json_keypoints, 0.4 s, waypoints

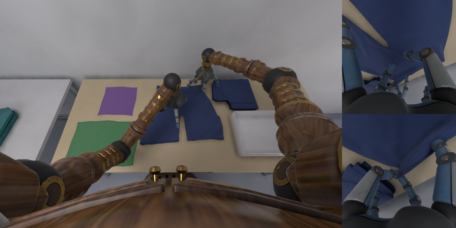R 789 -273 855, -1 -8 -100, 100 -1 -1, 0, tips 0 -11 173, 115 0 177, 1 9 172, -116 0 177. L 570 -45 932, 15 -8 -99, -8 99 -9, 40, tips 0 30 179, 146 0 158, 0 -30 179, -146 0 157. Base. Camera 102 -4 1705, 46 -1 -89, -3 -100 0
{"right": {"points": [790.2, -263.3, 974.3, 779.0, -273.0, 854.8, 799.0, -273.1, 854.6], "thumb": [0.0, -10.7, 173.4], "index": [115.4, 0.4, 177.0], "middle": [1.2, 8.7, 171.8], "ring": [-115.7, 0.0, 176.9]}, "left": {"points": [552.6, -35.6, 1050.3, 567.8, -15.2, 929.2, 572.4, -75.1, 934.8], "thumb": [0.0, 30.2, 179.1], "index": [146.1, -0.3, 157.6], "middle": [-0.2, -29.8, 178.7], "ring": [-146.1, 0.0, 157.3]}, "base": [0.0, 0.0, 0.000]}

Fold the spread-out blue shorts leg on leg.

{"right": {"points": [790.2, -263.4, 974.3, 779.1, -273.1, 854.8, 799.1, -273.3, 854.6], "thumb": [0.0, 7.2, 160.5], "index": [115.7, 0.3, 176.9], "middle": [0.3, -16.6, 152.0], "ring": [-115.8, 0.0, 176.9]}, "left": {"points": [533.5, -32.9, 1035.2, 543.9, -10.7, 913.9, 546.1, -71.0, 918.1], "middle": [-0.2, -30.4, 179.5], "ring": [-146.4, 0.0, 156.9]}, "base": [0.1, 0.0, 0.000]}
